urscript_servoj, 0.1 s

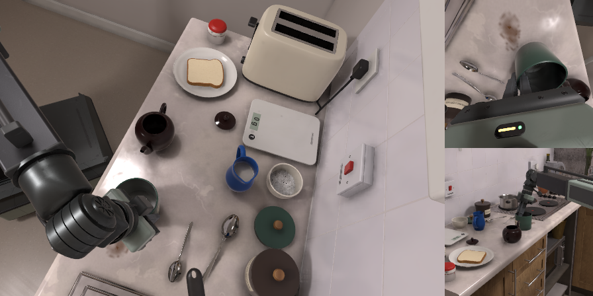R joints 77 247 22 -92 -94, 314 -718 56, 36 12 -93, -30 96 0, 7. Torso joints 693. Camera 293 -872 703, 34 33 -88, 87 -46 17
servoj([1.3447, 0.247, 0.3865, -1.6029, -1.6385])
rq_move(238)
set_torso([0.693])

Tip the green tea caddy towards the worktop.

servoj([1.3450, 0.247, 0.3872, -1.6038, -1.6386])
rq_move(178)
